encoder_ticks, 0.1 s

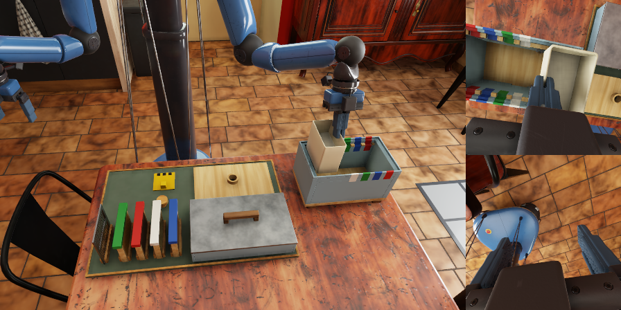R joints 29 -3 116 0 -113 -29, 365 -375 202, 0 0 -100, 0 -100 0, 94. L joints 58 17 97 14 -99 -42, 392 612 249, 33 7 -94, 20 -98 0, 3. Torso joints 817. Base. Camera 1110 353 843, -71 -4 -70, -8 100 2
2382,2016,3363,2048,765,1713,94,2708,2244,3146,2212,917,1569,3,817,0,0,2048

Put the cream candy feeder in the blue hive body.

2384,2015,3363,2048,766,1712,94,2709,2239,3137,2215,929,1565,0,817,0,0,2048
